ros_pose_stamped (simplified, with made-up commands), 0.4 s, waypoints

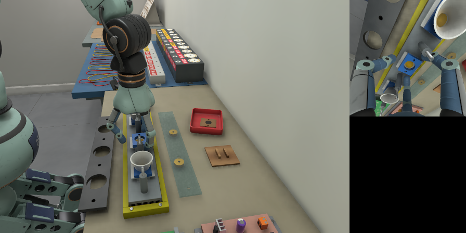R 291 -276 55, 1 0 -100, 96 -30 1, 65, tips 0 -37 146, 38 19 147, -37 19 147. Base. Camera 142 -744 414, 41 75 -52, 88 -47 1
pose: {position: {x: 0.2915, y: -0.2757, z: 0.0550}, orientation: {x: 0.805, y: 0.594, z: 0.002, w: 0.003}}
gripper: {position: 0.0646}
thumb: {thumb_x: 0.0000, thumb_y: -0.0368, thumb_z: 0.1460}
index: {index_x: 0.0378, index_y: 0.0193, index_z: 0.1466}
middle: {middle_x: -0.0372, middle_y: 0.0188, middle_z: 0.1466}
base: {forward: 0.0000, left: 0.0000, turn_left: 0.000}

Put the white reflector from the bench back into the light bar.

pose: {position: {x: 0.2915, y: -0.2758, z: 0.0570}, orientation: {x: 0.805, y: 0.594, z: 0.002, w: 0.003}}
gripper: {position: 0.0638}
thumb: {thumb_x: 0.0000, thumb_y: -0.0392, thumb_z: 0.1465}
index: {index_x: 0.0350, index_y: 0.0195, index_z: 0.1464}
middle: {middle_x: -0.0354, middle_y: 0.0194, middle_z: 0.1467}
base: {forward: -0.0001, left: 0.0001, turn_left: 0.000}
